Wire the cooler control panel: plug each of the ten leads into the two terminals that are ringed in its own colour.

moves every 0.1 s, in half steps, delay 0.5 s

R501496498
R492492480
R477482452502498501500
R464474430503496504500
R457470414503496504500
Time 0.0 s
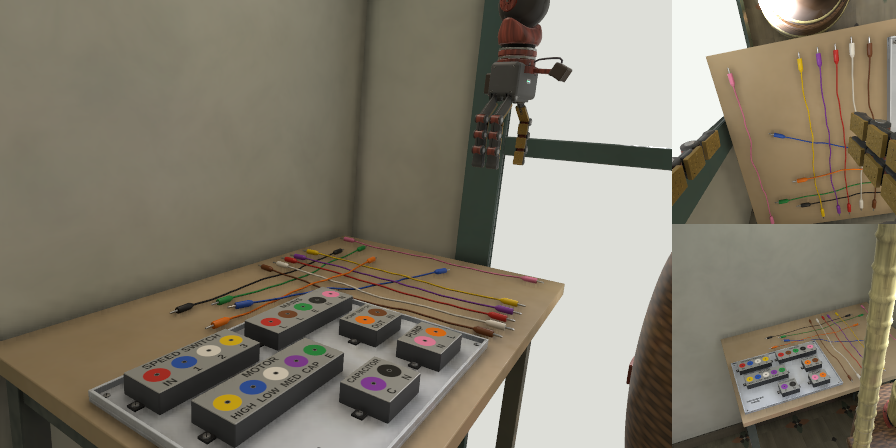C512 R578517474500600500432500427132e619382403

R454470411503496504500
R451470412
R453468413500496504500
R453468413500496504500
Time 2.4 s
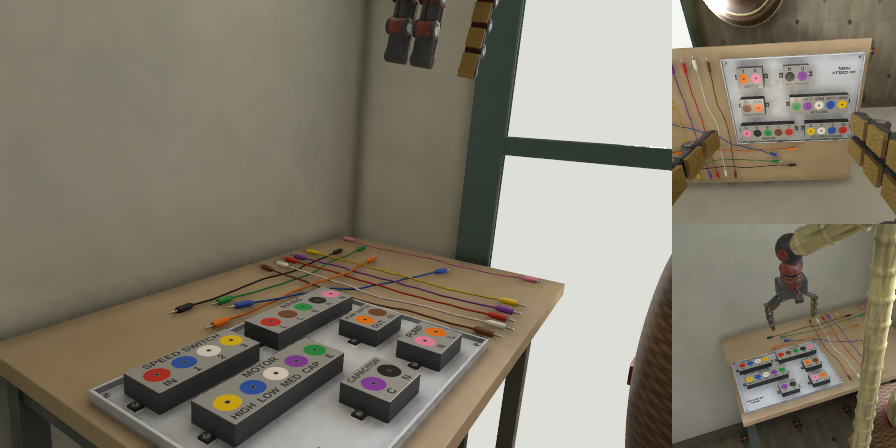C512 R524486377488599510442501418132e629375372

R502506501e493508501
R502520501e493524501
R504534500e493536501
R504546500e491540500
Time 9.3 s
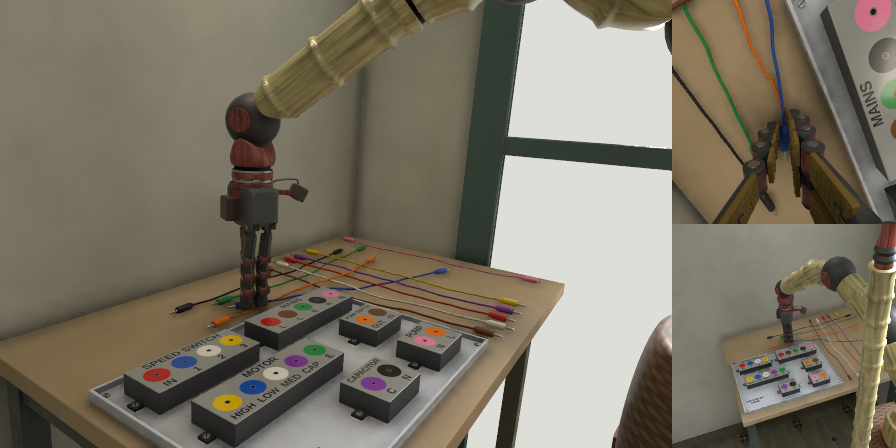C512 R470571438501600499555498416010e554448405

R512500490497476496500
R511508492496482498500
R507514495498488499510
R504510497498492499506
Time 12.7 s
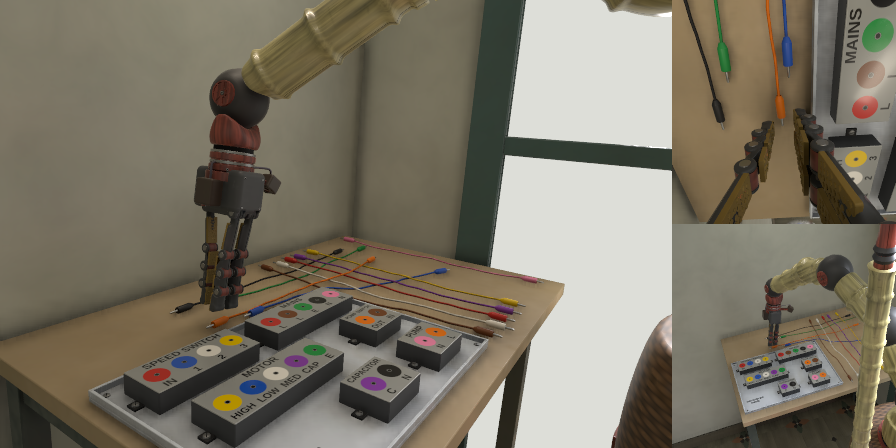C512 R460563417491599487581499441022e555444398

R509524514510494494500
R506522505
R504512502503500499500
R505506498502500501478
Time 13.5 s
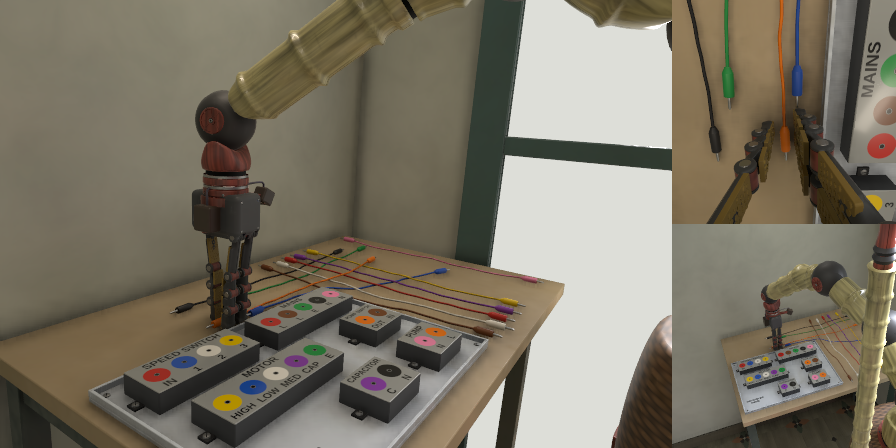C512 R462572423500600499584499446021e550450397

hold
R508504497
hold
hold
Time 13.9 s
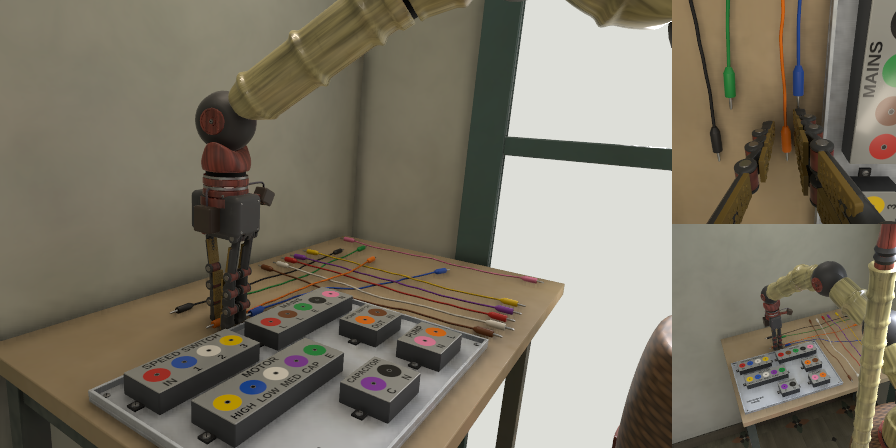C512 R462572422500600500584500446021e550450397

hold
hold
hold
R513466496502506496500
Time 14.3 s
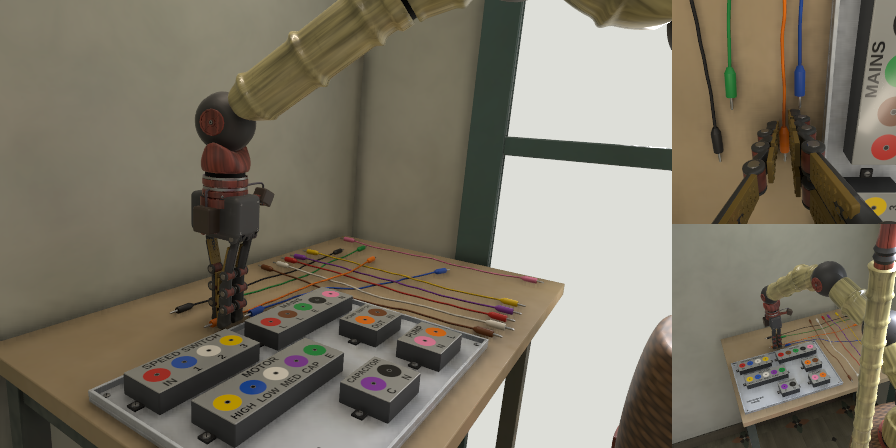C512 R462572423500600500584500446010e550450397

R522426493505516494500
R530394491510526494500
R546392485513536489500
R562406480515546483500
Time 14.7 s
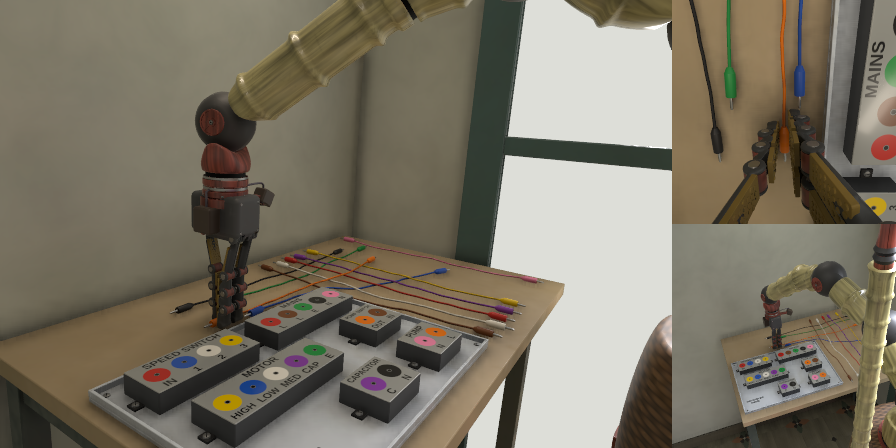C512 R462572423500600500584500446009e550450397

R573426477516554479500
R581452474515558476500
R583470475512560472500
R585484474510560472500
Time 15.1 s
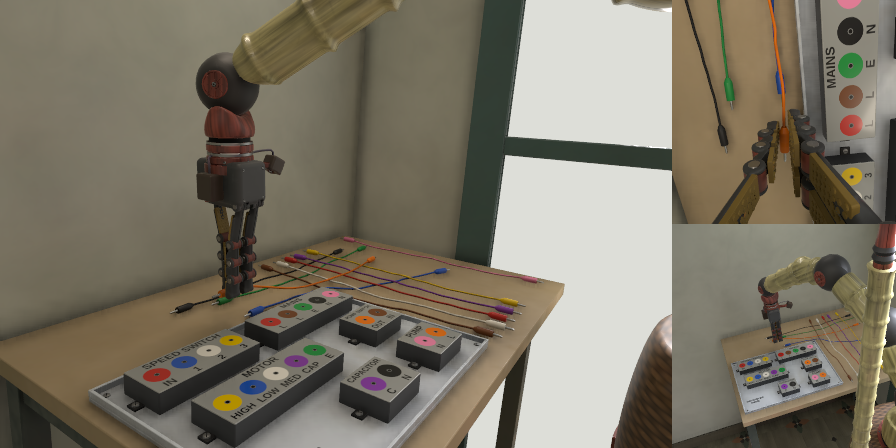C512 R467557421504600505576500434009e555442394

R585490474508558472500
R587494475503558472500
R586494477500560470500
R586496477497560471500
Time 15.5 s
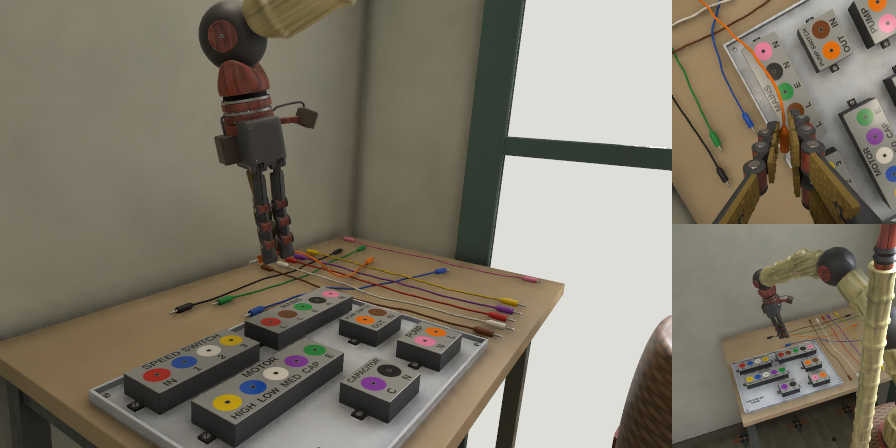C512 R483544416522597511544500410009e561433389

R584498478494558472500
R584498478491558473500
R583500480489556474500
R580506481487554477500
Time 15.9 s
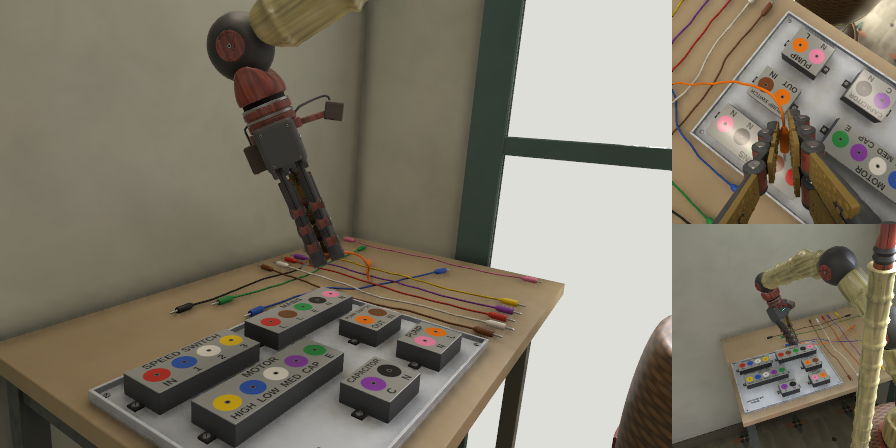C512 R500543411544590501501500400009e562433389

R576514483486552479500
R571524485485550481500
R564532486486546484500
R553534489488534489500
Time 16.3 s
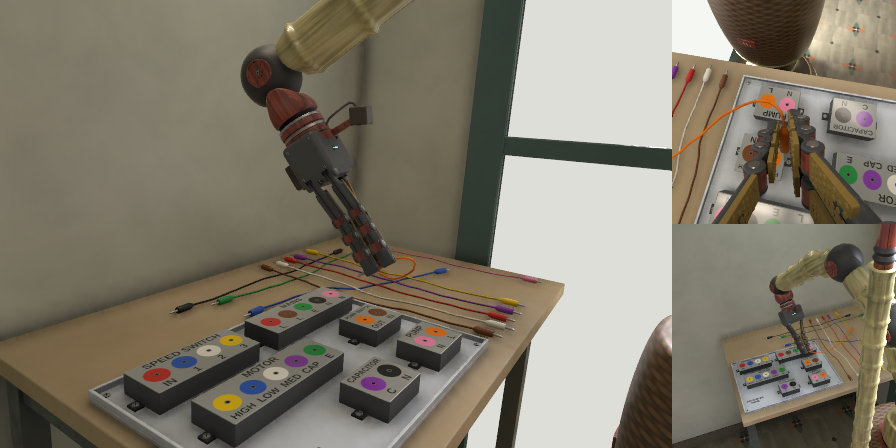C512 R518543406556579475459500409009e564432395

R538532493492524494500
R521518495496512495500
hold
hold
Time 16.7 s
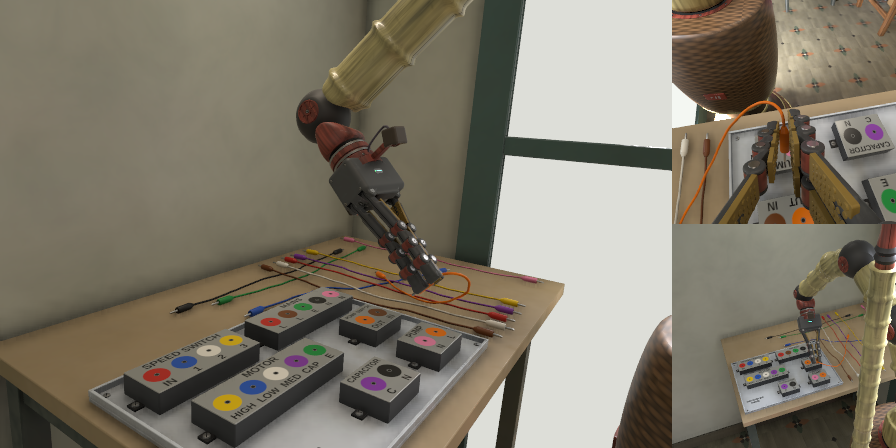C512 R534548402551567446428500431009e569432404

hold
R502498501
hold
R503504504
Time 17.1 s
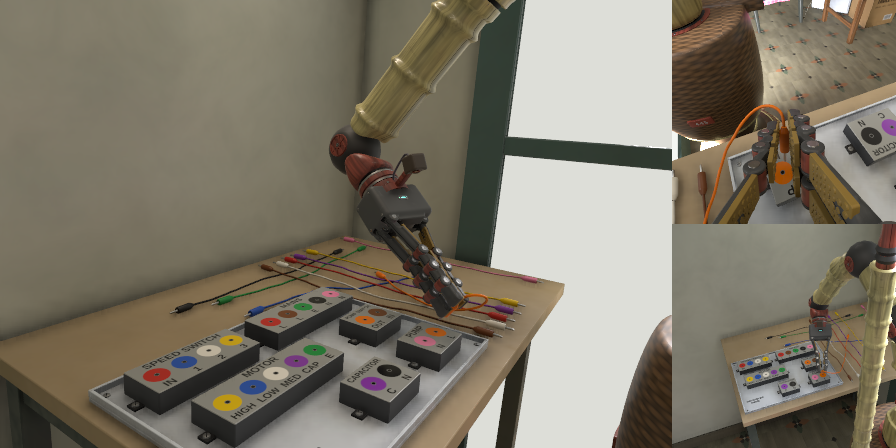C512 R540554401546561435418500443009e571435410

R503514508
R504518509
R504514509
R503512506
R504514502
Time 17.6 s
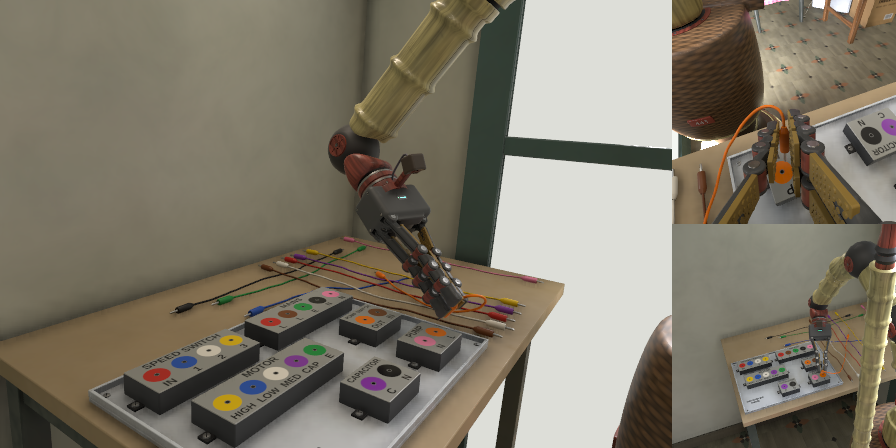C512 R540554401546561435418500442009e571435410

R503512499
hold
hold
R500500504503500504500
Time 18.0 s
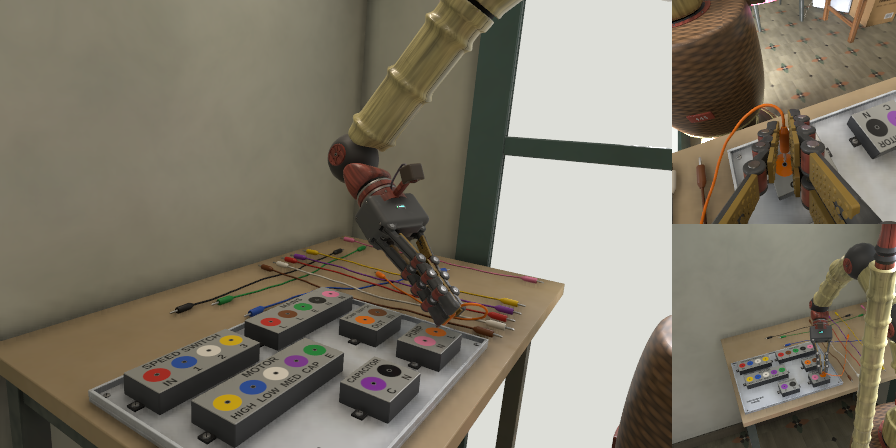C512 R540558403546561435418500442009e569438412

R498500508506500505500
R497498510513500509500
R494498512520500513500
R493496514525500517500
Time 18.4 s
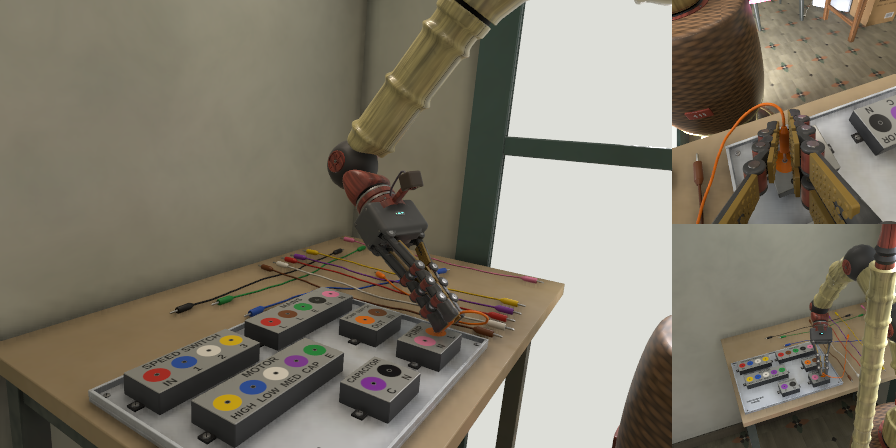C512 R540560403546561435418500442009e568439413

R495498513527500518500
R496500512528500519500
R498500508528500519500
R499500506527500518500
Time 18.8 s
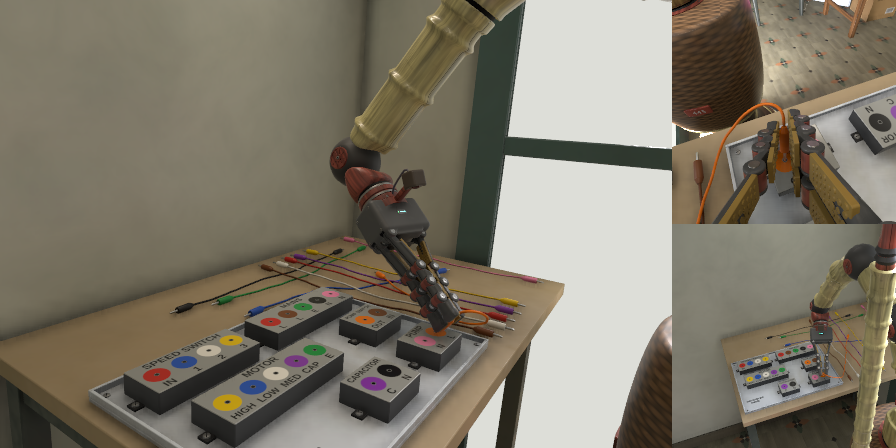C512 R540560403544564437418500442009e570437411

R499500506525500517500
R499498506517500511500
hold
hold
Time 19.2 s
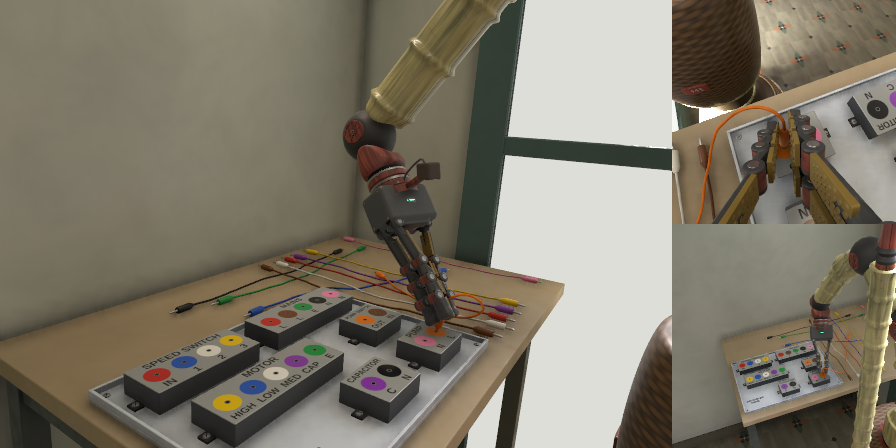C512 R538560405535579450418499442010e577428405

R503498499504500500500
R506500497
R506506497504500500500
R508512497
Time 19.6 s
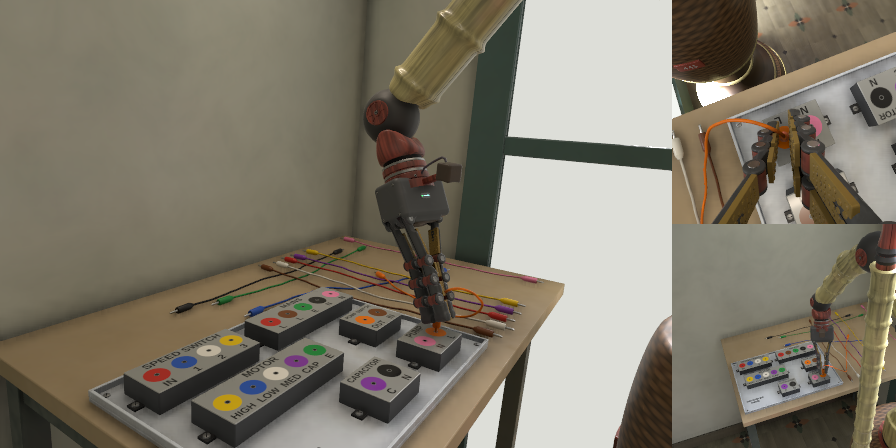C512 R538560406526589463418500442010e585422399

R509514496
R509516496
hold
hold
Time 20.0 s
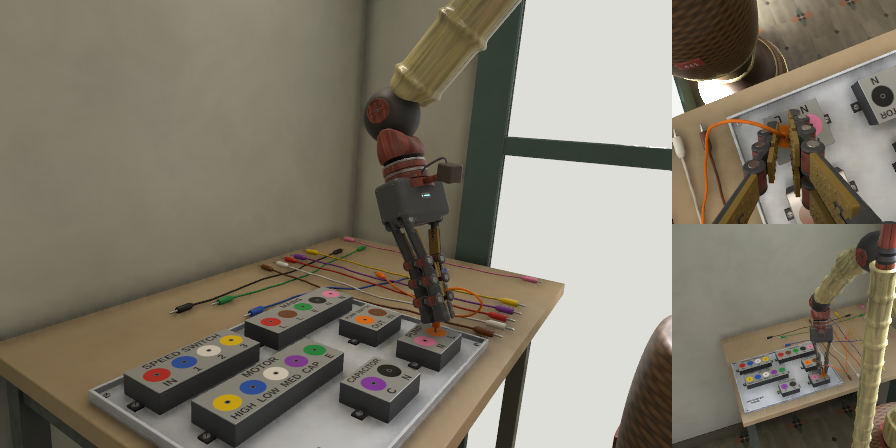C512 R538560405526590465418501442009e585421398

hold
R509510496
R509514496
hold
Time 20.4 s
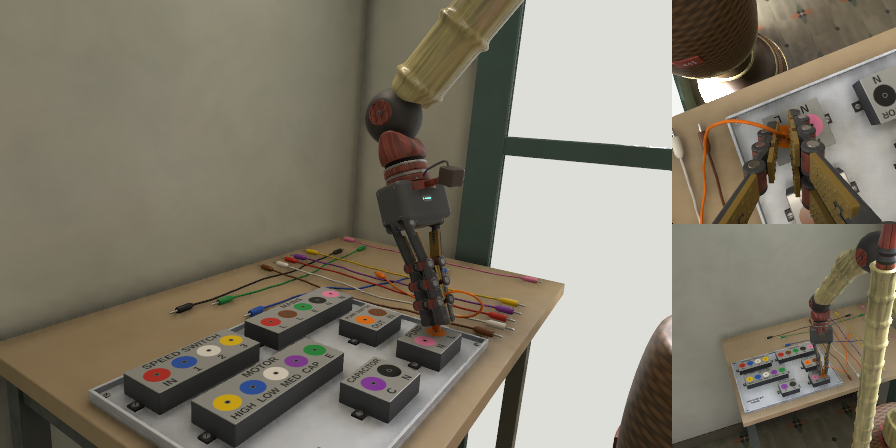C512 R538561405525591466418501442009e585422398

R509512496
R508504497
R505496498
hold
R505494498
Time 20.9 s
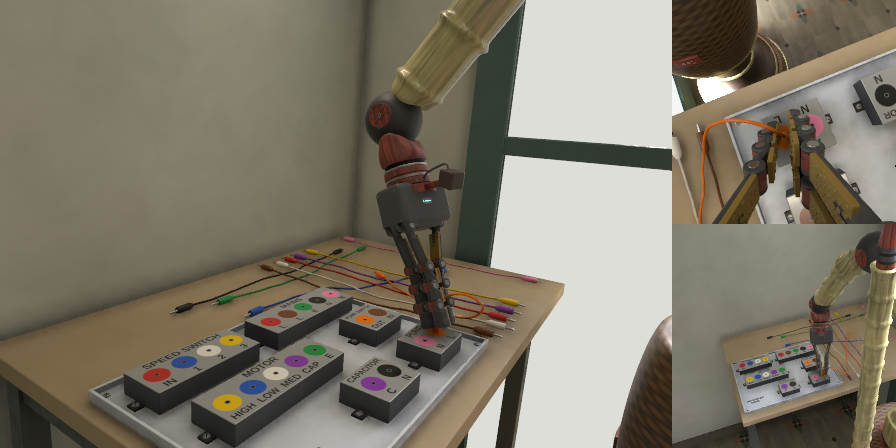C512 R538562405525591466418501442009e585422398

hold
hold
R505494498498500499512
hold
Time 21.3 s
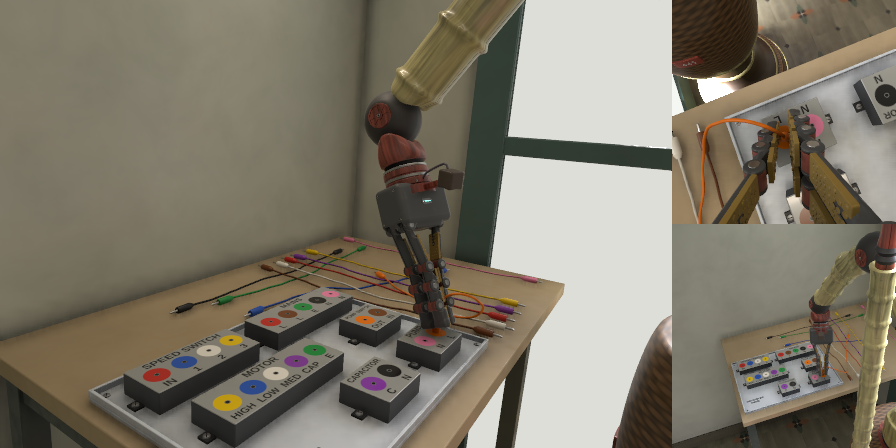C512 R538562405526590466418502442009e585422398

hold
hold
hold
hold
R501498503
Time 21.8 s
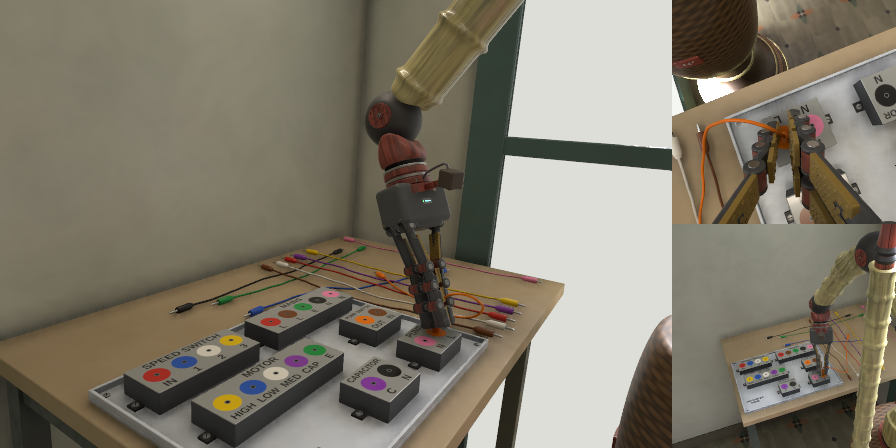C512 R538562405525590466418501442009e585422398

hold
R498496508
R488492519
R486492522
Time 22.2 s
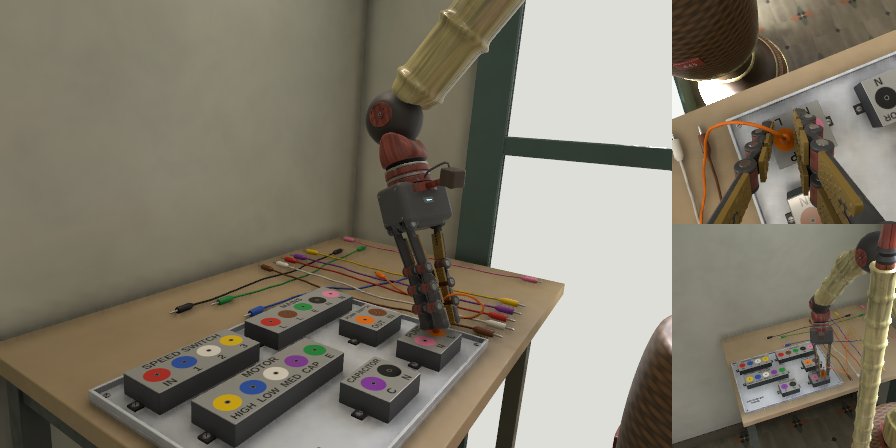C512 R539561405526590466418502442022e585422398

hold
hold
hold
R503496499
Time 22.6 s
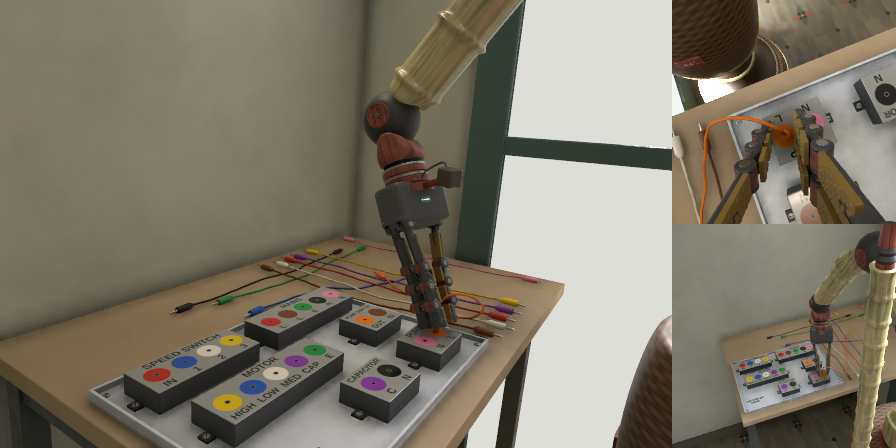C512 R538561406526590466418502442022e584422398

R495478509
R484446526502500501500
R482412536513502509500
R491392536533504524500
